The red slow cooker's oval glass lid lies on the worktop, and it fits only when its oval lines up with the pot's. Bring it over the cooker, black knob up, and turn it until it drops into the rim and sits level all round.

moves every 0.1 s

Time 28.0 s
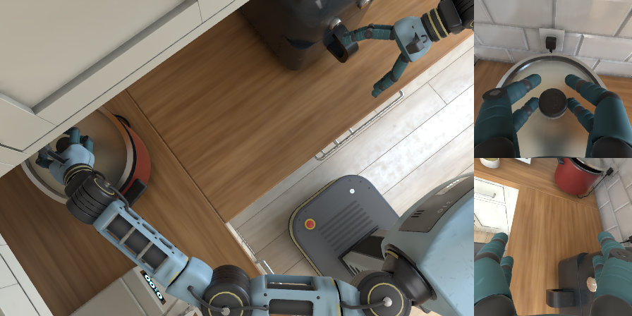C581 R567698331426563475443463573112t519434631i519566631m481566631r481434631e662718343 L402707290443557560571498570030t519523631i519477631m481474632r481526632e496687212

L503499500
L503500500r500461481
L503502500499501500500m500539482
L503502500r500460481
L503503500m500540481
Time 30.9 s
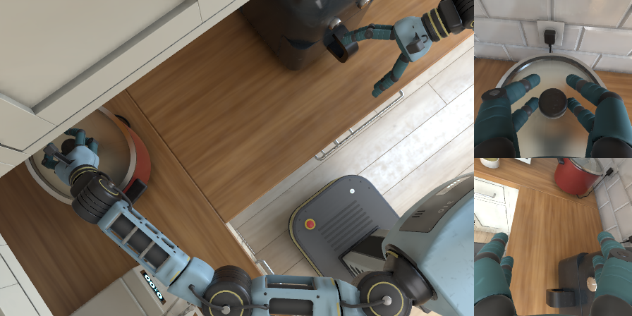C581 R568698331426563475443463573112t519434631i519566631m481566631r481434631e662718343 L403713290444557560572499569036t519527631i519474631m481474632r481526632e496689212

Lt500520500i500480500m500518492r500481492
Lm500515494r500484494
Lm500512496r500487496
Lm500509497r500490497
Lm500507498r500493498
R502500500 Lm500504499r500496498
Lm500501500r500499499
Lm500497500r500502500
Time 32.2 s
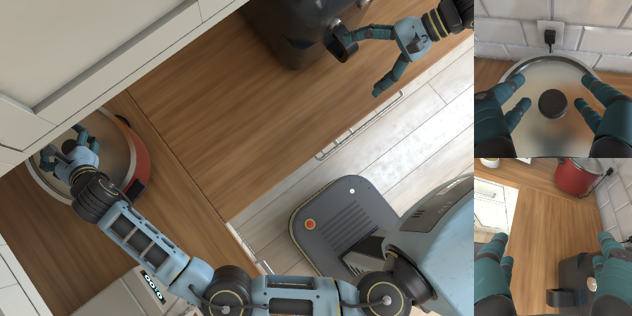C581 R568698331426563475443463573112t519434631i519566631m481566631r481434631e662718343 L403713290444557560572499569072t519544631i519456631m481460631r481540631e496689212

Lm500495500
L503498499r500503500
L506493495
L510487490
L516476484
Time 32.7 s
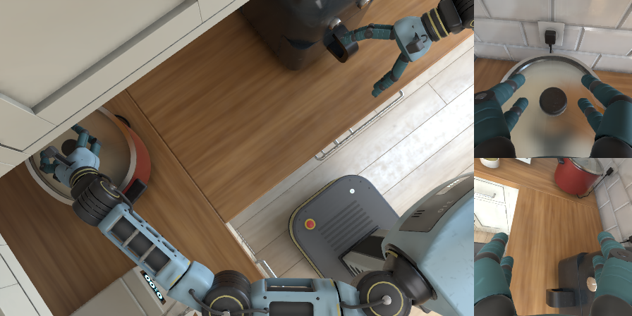C581 R567698331426563475443463573112t519434631i519566631m481566631r481434631e662718343 L404711288443557560572499569072t519544631i519456631m481456631r481544631e496689210

L521465480
L524456477
L524451477
L521455480
L517462485
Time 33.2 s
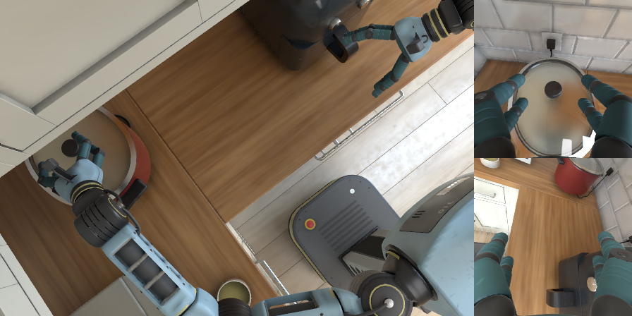C581 R568698331426563475443463573112t519434631i519566631m481566631r481434631e662718343 L412695280443557560572499569072t519544631i519456631m481456631r481544631e497685197

L512475491
L507486495
hold
hold
hold
hold
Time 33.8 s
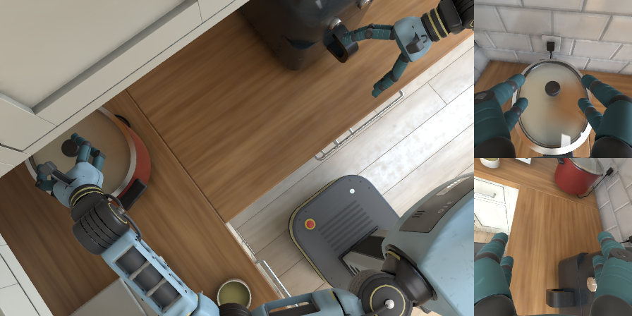C581 R568698331426563475443463573112t519434631i519566631m481566631r481434631e662718343 L414690278444557560572499569072t519544631i519456631m481456631r481544631e498684195

hold
hold
hold
L503499500
hold
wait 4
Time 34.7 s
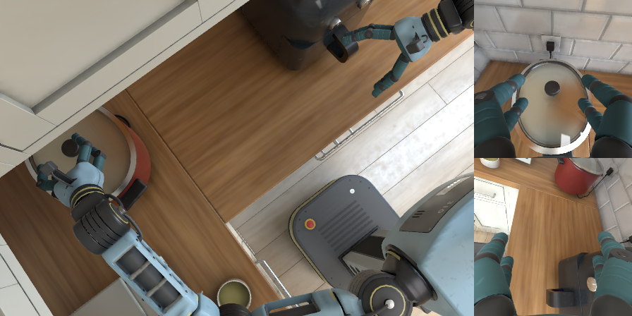C581 R568698331426563475443463573112t519434631i519566631m481566631r481434631e662718343 L414690278444557560572499569072t519544631i519456631m481456631r481544631e498684195

hold
hold
hold
hold
hold
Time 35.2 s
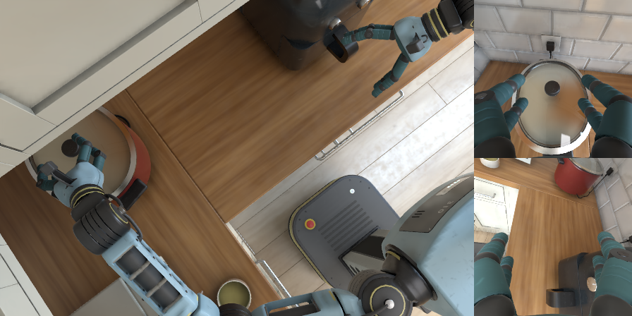C581 R568698331426563475443463573112t519434631i519566631m481566631r481434631e662718343 L414690278444557560572499569072t519544631i519456631m481456631r481544631e498684195

done
